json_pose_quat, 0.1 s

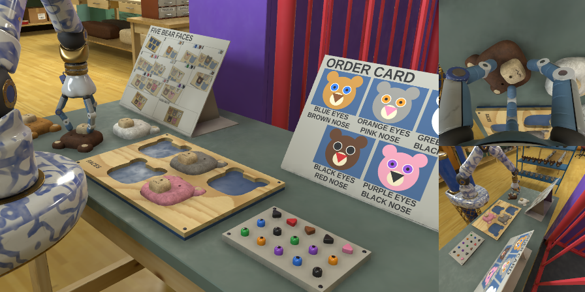R 410 349 46, 0 0 -100, 86 -52 0, 57, tips 0 -37 147, 32 18 146, -31 18 146. Base. Camera -158 -793 488, 64 66 -38, 72 -69 0
{"arm": {"position": [0.410, 0.349, 0.046], "rotation": [0.002, 0.871, 0.492, 0.001], "gripper": 0.057, "thumb": [0.000, -0.037, 0.147], "index": [0.032, 0.018, 0.146], "middle": [-0.031, 0.018, 0.146]}, "base": [0.000, 0.000, 0.000]}

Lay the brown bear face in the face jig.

{"arm": {"position": [0.410, 0.349, 0.045], "rotation": [0.002, 0.871, 0.492, 0.002], "index": [0.032, 0.018, 0.147], "middle": [-0.032, 0.018, 0.147]}}
